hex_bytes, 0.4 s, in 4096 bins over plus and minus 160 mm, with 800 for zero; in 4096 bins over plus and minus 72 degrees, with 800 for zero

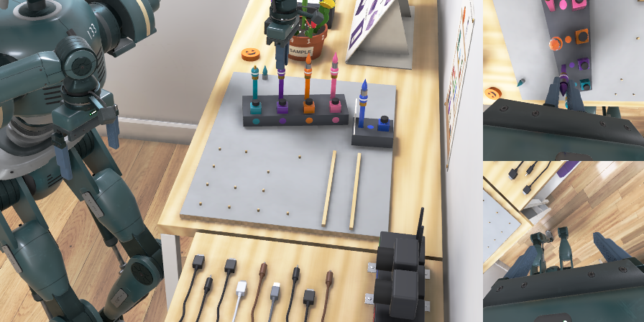R -288 878 1211, 0 100 0, -60 0 -80, 110. L 95 1013 1801, -1 100 1, -39 0 -92, 15. Base. Camera 1967, 0 59 81, 100 1 0

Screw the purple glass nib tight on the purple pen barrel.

8008008008008008000008017FF8007F87FCD2DEB1800800800
